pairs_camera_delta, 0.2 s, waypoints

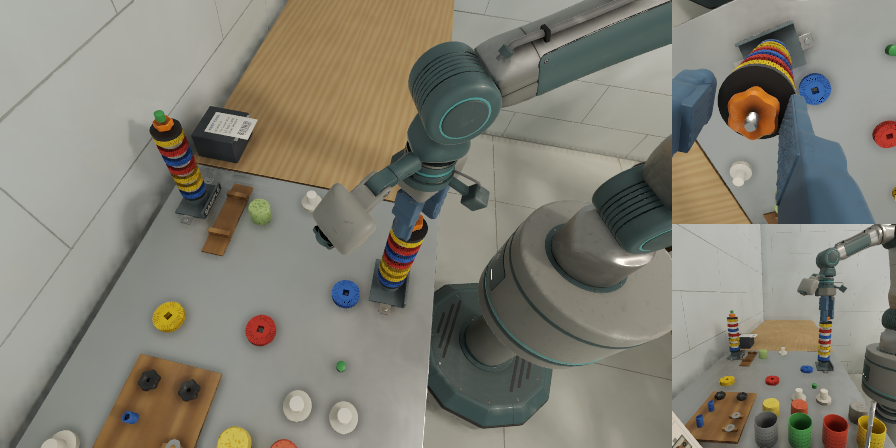R 108 6 570, -4 55 83, -76 52 -38, 47. Camera 714, 4 -55 -83

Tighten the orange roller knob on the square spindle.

position x=+8 y=+5 z=-3 rotation rx=+1.2 ry=-16.0 rz=-24.2
